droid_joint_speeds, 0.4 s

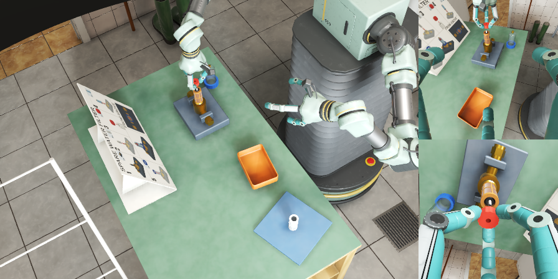R joints 108 18 -111 66 -100 99 -154, 613 -127 209, 2 0 -100, 98 -21 2, 21, tips 0 -18 146, 17 9 146, -15 9 146. L joints 53 55 -13 115 -99 93 -109, 468 214 361, 34 -83 -45, -76 -52 38, 122, tips 0 69 147, 59 -34 147, -59 -34 147. Torso joints 346. Camera 1019 939 1603, -20 -50 -84, -87 49 -9

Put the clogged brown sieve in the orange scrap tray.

[0.13, 0.84, 0.06, 1.15, -0.63, -0.34, 1.07, 0.95, 0.000, 0.000, 0.000, 0.000, 0.000, 0.000, 0.000, 0.000, 0.000, 0.48, -0.53, -0.79, 0.31, -1.16, 0.28, 1.18, 0.35, 0.000, -0.019, 0.000, -0.032, 0.020, 0.000, 0.032, 0.020, 0.000, 0.002]
